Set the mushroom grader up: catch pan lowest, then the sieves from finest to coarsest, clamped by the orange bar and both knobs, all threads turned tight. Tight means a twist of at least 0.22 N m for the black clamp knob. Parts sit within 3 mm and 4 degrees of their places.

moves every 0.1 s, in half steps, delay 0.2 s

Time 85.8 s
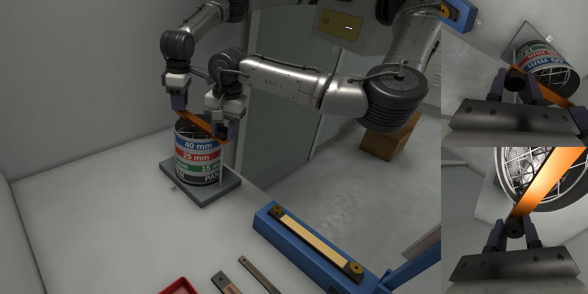C534 R476594439500600500467500406033e514528509 L510594401500600500417500556033e583547366

R500500500500616500500 L500500500500616500500
R500500500500616500500 L500500500500618500500e495480495
R500500500500618500500 L500500500500618500500
R500500500500618500500e499494498 L500502500500616500500
R500500500500618500500 L500502500500616500500
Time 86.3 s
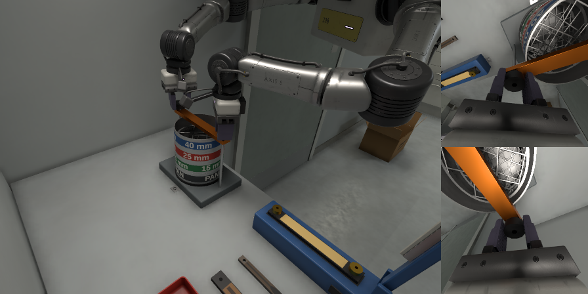C534 R476594439500600500402500481033e513528509 L510594401500600500507500600033e583543365

R500500500500618500500 L500500500500618500500
R500500500500618500500e499498496 L500500500500618500500
R500500500500616500500 L500500500500616500500
R500500500500616500500e501494496 L500500500500616500500e495482497
R500500500500618500500 L500500500500616500500
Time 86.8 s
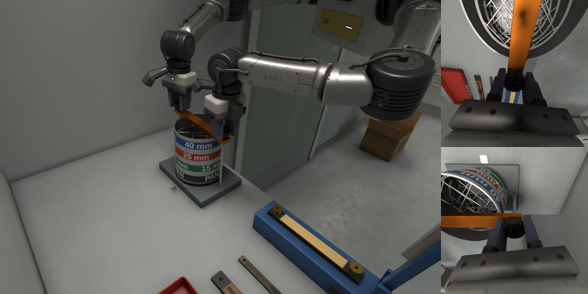C534 R476594439500600500443500582033e513527509 L510594401500600500593500536033e582540364

R500500500500618500500 L500500500500616500500
R500500500500618500500e500496498 L500500500500616500500
R500500500500618500500 L500500500500618500500
R500500500500616500500 L500500500500618500500
R500500500500616500500e501494496 L500502500500616500500e496486499
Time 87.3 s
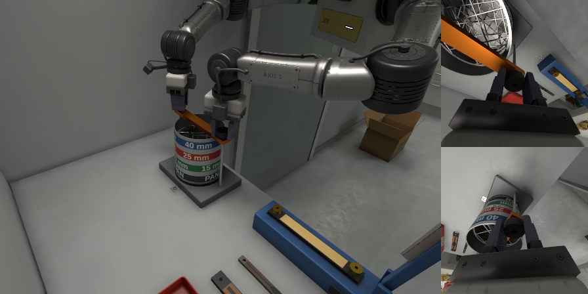C534 R476594439499600500533500594033e513526508 L510594401500600500584500446033e581537364

R500500500500618500500 L500502500500616500500
R500500500500616500500 L500502500500614500500
R500500500500600500500e501496496 L500500500500600500500
R500500500500580500511 L500500500500580500511
R500500500500548500500 L500500500500548500500
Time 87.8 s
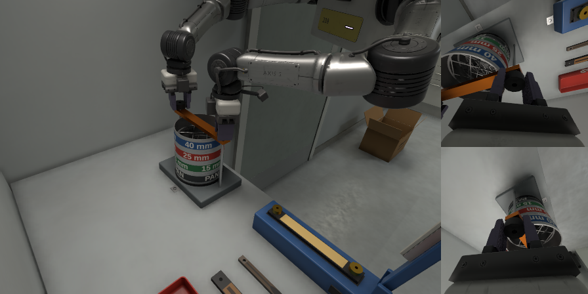C534 R476594439500600500597500524033e514525508 L510594401500600500500500400033e581534363

hold
hold
hold
L500500500500500500500
R500500500500496500500 L500500500500496500500
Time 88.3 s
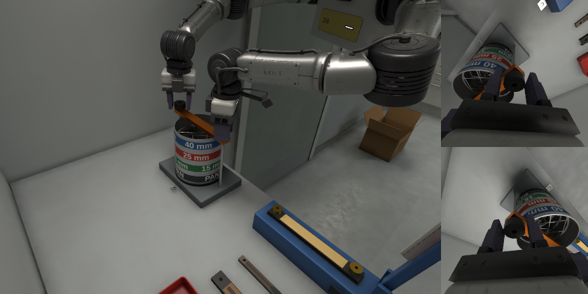C534 R476594439500600500600500503044e514524507 L510594401500600500479500402044e580534363

R500500500500470500500 L500500500500470500500
R500500500500440500500 L500500500500440500500
R500500502500412500500e500500502 L500502500500412500500e500504500
R500500500500394500500 L500502500500394500500
R500500500500386500500 L498500500500386500500
R500502500500384500500e499506504 L500500500500384500500
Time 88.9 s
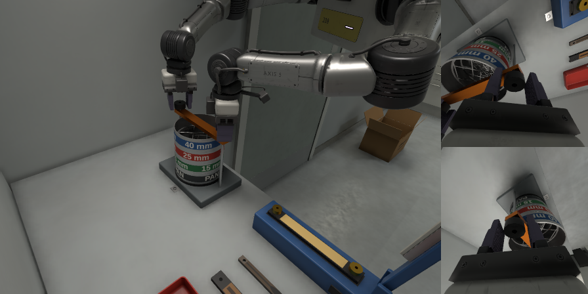C534 R476594439500600500588500548044e514525508 L510595401500600500526500403044e581535363

R500502502500384500500 L500500500500384500500
R500498500500384500500e500500498 L500500500500384500500e502506499
R500498498500384498500 L500500500500384500500
R500498498500382500500 L500500500500384500500
R500502500500384500500e500502500 L502500500500386500500
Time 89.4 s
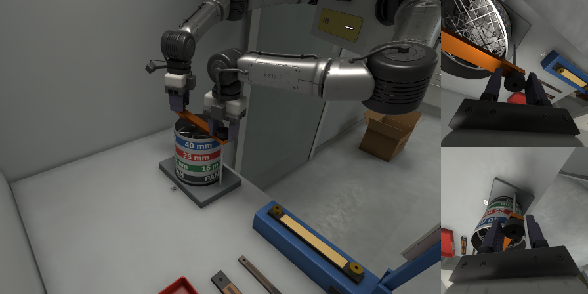C534 R476594439500600500503500600044e514526508 L509595401500600500596500473044e581537364

R500502502500384500500 L500500500500386500500
R500500500500384500500 L498500500500384500500
R500500500500384500500 L500500500500384498500e501508502
R500500500500384500500 L501500502500384500500
R500500500500384500500e500498498 L500500500500384500500
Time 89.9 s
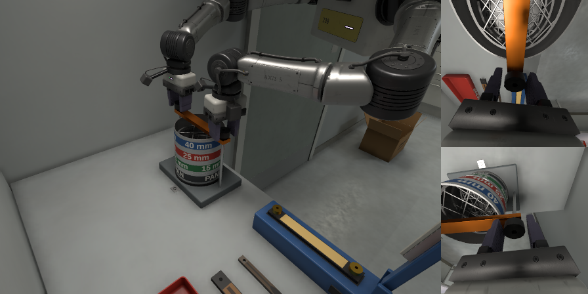C534 R476594439500600500416500554044e513527509 L509595401500600500573500569044e582541364

R500500500500384500500 L500500500500384500500
R500500500500382500500 L500500500500384500500
R500500500500384500500 L500500500500384500500
R500500500500384500500e500498500 L500502500500384500500e503512503
R500500500500384500500 L500500500500384500500
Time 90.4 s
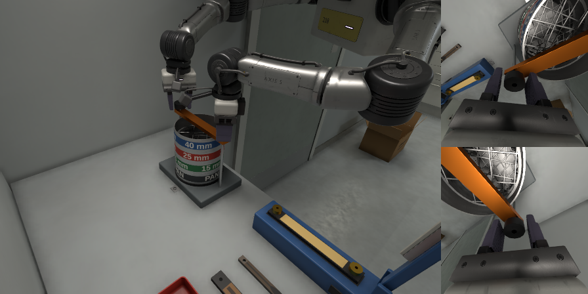C534 R476594439500600500411500454044e514528509 L509595401500600500478500598044e583545365

R500498498500384500500 L500500500500386500500
R500500500500384500500 L500500500500384500500
R500502500500384500500e502498500 L500500500500384500500
R500500500500384500500 L500500500500384500500
R500498498500386500500 L500500500500388500500e503512505
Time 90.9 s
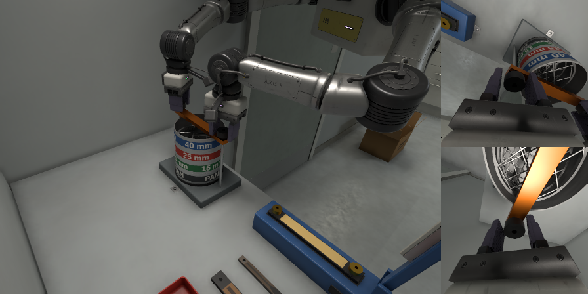C534 R476594439500600500494500400044e514528509 L510595401500600500405500531044e584549367

R500500500500398500500 L500500500500400500500
R500500500498418500460 L500500500500420500460
R500500500498454500460 L500502500500454500460
R500500502500482500460 L500500500500482500460
R500500500500498500461 L500498500500496500461
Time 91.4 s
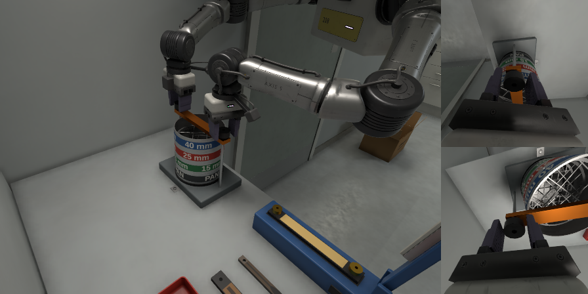C534 R476594439500600500572500431043e514529509 L510595401500600500414500448044e584553368

hold
hold
hold
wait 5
R498500500500530500500 L498496500500532500500
R498500500500562500500e500494498 L498498500500564500500
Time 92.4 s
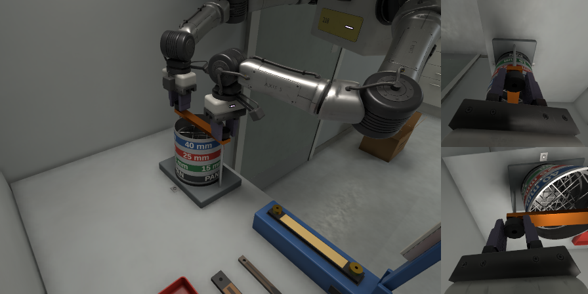C534 R476594439500600500574500433033e514529509 L510595401500600500416500445033e584553368

R498500500500590500500 L498498500500592500500
R500500500500606500500 L500496500500606500500
R500500500500616500500 L500496500500614500500e499476489
R500500500500618500500e499496498 L498498500500616500500
R498500500500616500500 L498498500500616500500
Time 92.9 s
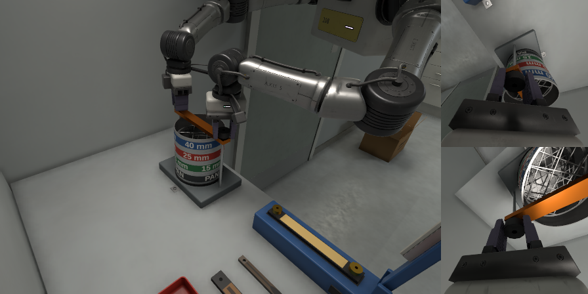C534 R476594439500600500515500401033e514528509 L510595401500600500401500511033e584549367

R498500500500616500500 L498498500500616500500
R500500500500618500500e499496498 L498498500500618500500
R500500500500618500500 L498498500500618500500
R500500500500616500500 L498498500500616500500
R500500500500616500500e500498498 L500498500500616500500e498480493
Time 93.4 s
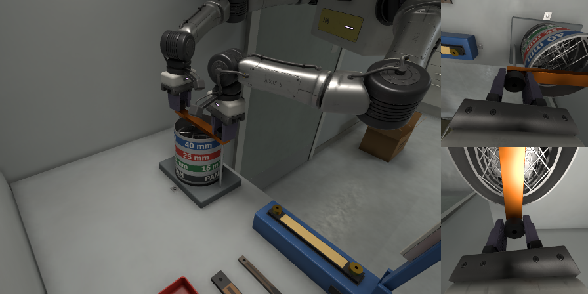C534 R476594439500600500422500437033e514527509 L510595401500600500459500591033e583545365

R500500500500618500500 L500498500500616500500
R500500500500618500500 L500498500500618500500
R500500502500616500500e499494498 L500498500500618500500
R500500500500616500500 L500498500500616500500
R500500500500618500500 L500498498500616500500
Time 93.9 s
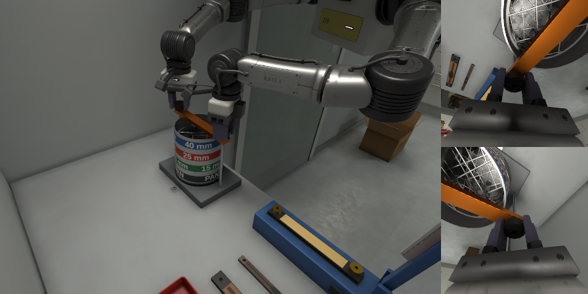C534 R476594439500600500407500536033e514527509 L509595401500600500558500581033e582541364

R500500500500618500500 L500498498500616500500
R500500500500616500500e500494500 L500498498500616500500e497482497
R500500500500616500500 L500498498500618500500
R500500500500618500500 L500498498500618500500
R500500500500618500500e500494498 L498498500500616500500
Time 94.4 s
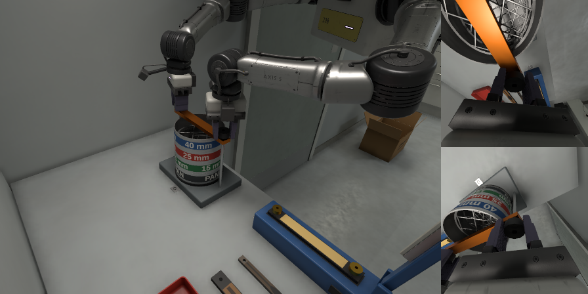C534 R476594439500600500494500600033e514526508 L510595401500600500598500481033e581538364

R500500500500618500500 L498498500500616500500
R500500500500616500500 L498498500500618500500
R500500500500616500500 L499498498500618500500e497482497
R500500500500614500500 L498498500500614500500
R500500500500602500500e500492498 L498498500500600500500
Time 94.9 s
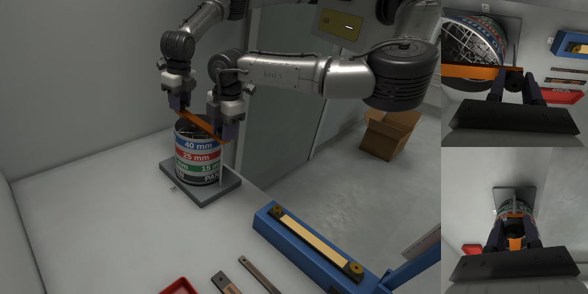C534 R476594439500600500577500564033e514526508 L510595401500600500542500409033e581535363

R500500500500582500511 L498498500500580500511
R500500500500548500500 L498496500500548500500
hold
hold
R498500500 L500500500
